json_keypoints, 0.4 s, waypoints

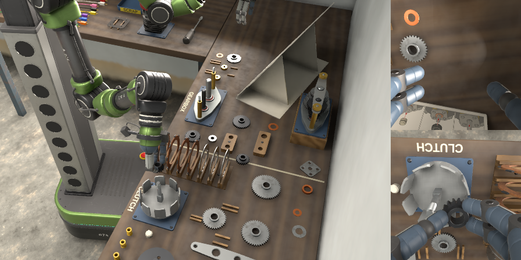R 368 -483 974, 4 -1 -100, 12 99 -1, 16, tips 0 -17 144, 12 15 146, -12 17 146. L 619 316 978, 0 0 -100, 42 91 0, 67, tips 0 43 145, 12 -42 147, -12 -42 147. Base. Camera 548 -1189 1863, -7 69 -72, 100 9 -1
{"right": {"points": [363.1, -481.5, 1094.2, 366.3, -500.6, 974.5, 370.6, -465.1, 974.2], "thumb": [0.0, -16.7, 144.4], "index": [11.5, 15.4, 146.4], "middle": [-11.5, 17.0, 146.1]}, "left": {"points": [618.6, 315.9, 1098.0, 637.1, 355.2, 978.0, 600.5, 276.1, 978.0], "thumb": [0.0, 42.6, 145.3], "index": [11.5, -41.7, 146.5], "middle": [-11.5, -41.7, 146.5]}, "base": [0.0, 0.0, 0.000]}

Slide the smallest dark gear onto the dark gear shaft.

{"right": {"points": [402.4, -340.5, 1109.7, 413.0, -348.6, 990.0, 405.6, -329.0, 989.9], "thumb": [0.0, -9.3, 141.8], "index": [11.5, 8.3, 143.6], "middle": [-11.5, 9.9, 143.4]}, "left": {"points": [618.5, 316.1, 1098.0, 637.1, 355.3, 977.9, 600.5, 276.1, 978.1], "thumb": [0.0, 43.2, 145.3], "index": [11.5, -41.6, 146.5], "middle": [-11.5, -41.6, 146.5]}, "base": [0.1, 0.0, 0.000]}
